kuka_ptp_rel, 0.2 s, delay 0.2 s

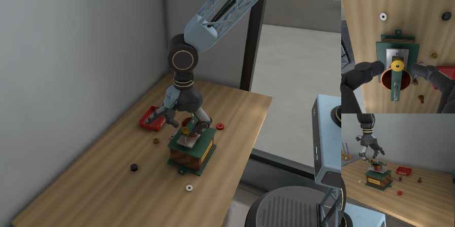R joints -17 20 2 118 -1 43 28, 582 184 191, 0 0 -100, 99 -12 0, 48, tips 0 -38 160, 30 124 157, 0 34 160, -30 124 157. Torso joints 481. Camera 366 763 767, 32 -70 -63, -93 -37 -6

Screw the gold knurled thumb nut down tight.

GRIP(38.2)
SET_thumb({thumb_x 0.0, thumb_y 2.5, thumb_z 0.3})
SET_middle({middle_x 0.0, middle_y -2.3, middle_z -0.3})
